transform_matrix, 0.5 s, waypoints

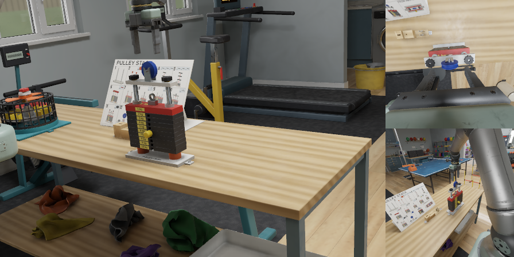R 488 -306 1140, 0 -1 -100, 3 -100 1, 72. Base. Camera -536 -1310 1294, 74 61 -28, 61 -78 -9
matrix: 1.000 0.027 -0.005 0.488 0.027 -1.000 -0.009 -0.306 -0.005 0.009 -1.000 1.140; gripper: 0.072
base: 0.000 0.000 0.000

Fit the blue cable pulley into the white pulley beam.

matrix: 1.000 0.027 -0.008 0.489 0.027 -1.000 -0.007 -0.306 -0.008 0.007 -1.000 1.167
